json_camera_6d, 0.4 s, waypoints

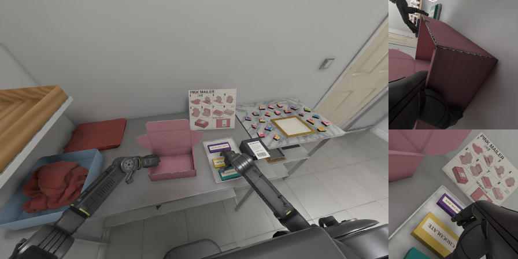R 163 175 714, -1 62 79, -17 -78 61, 69, tips 13 -2 104, 17 80 107, 3 80 105, -10 81 102, -23 82 89. L -232 195 741, -14 24 96, -98 12 -17, 4, tips 12 -31 103, 16 -47 104, 3 -49 103, -10 -49 101, -23 -49 92. Base. Camera 1521, 0 -71 -71
{"right": {"position": [0.163, 0.175, 0.714], "rotation": [-0.985, 0.129, -0.116, -0.173, -0.777, 0.605], "gripper": 0.069, "thumb": [0.013, -0.002, 0.104], "index": [0.017, 0.080, 0.107], "middle": [0.003, 0.080, 0.105], "ring": [-0.010, 0.081, 0.102], "little": [-0.023, 0.082, 0.089]}, "left": {"position": [-0.232, 0.195, 0.741], "rotation": [0.153, 0.963, -0.220, -0.978, 0.115, -0.174], "gripper": 0.004, "thumb": [0.012, -0.031, 0.103], "index": [0.016, -0.047, 0.104], "middle": [0.003, -0.049, 0.103], "ring": [-0.010, -0.049, 0.101], "little": [-0.023, -0.049, 0.092]}, "base": [0.000, 0.000, 0.000]}

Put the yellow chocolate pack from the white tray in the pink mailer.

{"right": {"position": [0.161, 0.175, 0.711], "rotation": [-0.985, 0.131, -0.114, -0.174, -0.778, 0.604], "gripper": 0.069, "thumb": [0.013, -0.001, 0.105], "index": [0.018, 0.084, 0.105], "middle": [0.003, 0.080, 0.105], "ring": [-0.010, 0.081, 0.102], "little": [-0.023, 0.082, 0.089]}, "left": {"position": [-0.234, 0.199, 0.741], "rotation": [0.157, 0.963, -0.217, -0.978, 0.121, -0.171], "gripper": 0.000, "thumb": [0.014, -0.057, 0.090], "index": [0.016, -0.036, 0.099], "middle": [0.004, -0.044, 0.101], "ring": [-0.010, -0.047, 0.100], "little": [-0.022, -0.048, 0.091]}, "base": [0.015, -0.018, 0.000]}
